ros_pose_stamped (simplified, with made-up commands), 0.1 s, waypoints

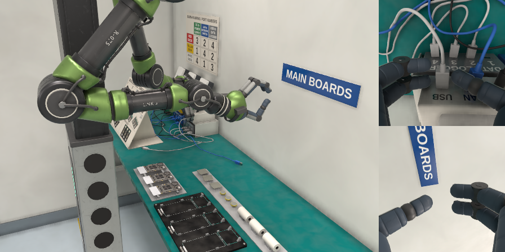R 388 -232 1263, 98 -4 20, -20 1 98, 21, tips 0 -20 129, 12 18 131, -12 19 131. L 457 555 893, 10 0 -99, 6 100 0, 23, tips 0 20 128, 12 -20 131, -12 -20 131. Base. Camera -212 -1031 1557, 37 85 -38, 92 -39 0
right_pose: {position: {x: 0.3878, y: -0.2317, z: 1.2626}, orientation: {x: 0.457, y: 0.440, z: 0.536, w: 0.557}}
right_gripper: {position: 0.0208}
right_thumb: {thumb_x: 0.0000, thumb_y: -0.0195, thumb_z: 0.1292}
right_index: {index_x: 0.0115, index_y: 0.0181, index_z: 0.1310}
right_middle: {middle_x: -0.0115, middle_y: 0.0187, middle_z: 0.1309}
left_pose: {position: {x: 0.4572, y: 0.5552, z: 0.8934}, orientation: {x: 0.029, y: 0.998, z: 0.000, w: 0.052}}
left_gripper: {position: 0.0227}
left_thumb: {thumb_x: 0.0000, thumb_y: 0.0196, thumb_z: 0.1285}
left_index: {index_x: 0.0115, index_y: -0.0205, index_z: 0.1307}
left_middle: {middle_x: -0.0115, middle_y: -0.0200, middle_z: 0.1307}
base: {forward: 0.0000, left: 0.0000, turn_left: 0.000}

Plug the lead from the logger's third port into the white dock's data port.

right_pose: {position: {x: 0.3880, y: -0.2304, z: 1.2629}, orientation: {x: 0.457, y: 0.441, z: 0.536, w: 0.556}}
right_gripper: {position: 0.0216}
right_thumb: {thumb_x: 0.0000, thumb_y: -0.0202, thumb_z: 0.1290}
right_middle: {middle_x: -0.0115, middle_y: 0.0190, middle_z: 0.1309}
left_pose: {position: {x: 0.4404, y: 0.5564, z: 0.9136}, orientation: {x: 0.028, y: 0.998, z: 0.000, w: 0.051}}
left_gripper: {position: 0.0268}
left_thumb: {thumb_x: 0.0000, thumb_y: 0.0243, thumb_z: 0.1303}
left_index: {index_x: 0.0115, index_y: -0.0212, index_z: 0.1304}
left_middle: {middle_x: -0.0115, middle_y: -0.0203, middle_z: 0.1308}
base: {forward: 0.0001, left: 0.0001, turn_left: 0.000}
